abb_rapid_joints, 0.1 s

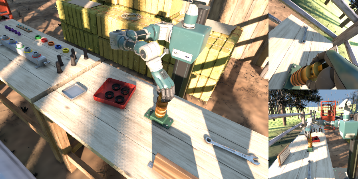R joints 91 25 -76 92 98 -68 -10, 520 94 175, 0 0 -100, 21 98 0, 38, tips 13 22 124, 23 76 125, 4 75 125, -12 69 122, -27 71 109. Torso joints 581. Base. Camera 1125 300 731, -65 -40 -65, -56 83 5
MoveAbsJ [91.3,24.6,-76.4,92.5,98.1,-67.8,-10.3], vmax, fine, tool0;
g_MoveTo 38.4;
Set_thumb [13.0,21.8,124.0];
Set_index [23.2,75.5,125.3];
Set_middle [3.9,74.7,125.1];
Set_ring [-12.2,69.5,121.9];
Set_little [-27.1,71.2,109.5];
Set_torso [581.2];
Set_base [0.0,0.0,0.0];

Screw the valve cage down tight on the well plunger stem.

MoveAbsJ [95.5,25.8,-81.5,101.3,81.3,-66.1,26.0], vmax, fine, tool0;
g_MoveTo 23.7;
Set_thumb [20.0,64.2,105.9];
Set_index [20.7,48.8,118.1];
Set_middle [4.4,60.8,121.5];
Set_ring [-12.2,69.3,121.9];
Set_little [-27.0,71.0,109.5];
Set_torso [582.8];
Set_base [-0.1,0.0,0.0];
